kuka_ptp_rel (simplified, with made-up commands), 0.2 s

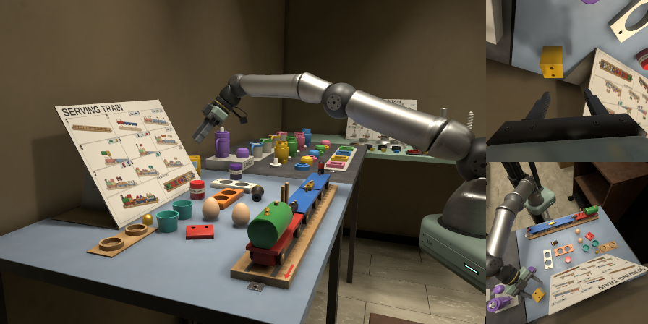R joints 45 65 -4 25 36 66 -60, 685 -504 139, 64 4 -77, -10 99 -2, 67. Torso joints 394. Camera 742 759 318, -16 -97 -20, -99 16 1

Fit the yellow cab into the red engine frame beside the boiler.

PTP_REL {A1 2.23, A2 2.22, A3 3.71, A4 1.37, A5 4.38, A6 -7.86, A7 -3.27}
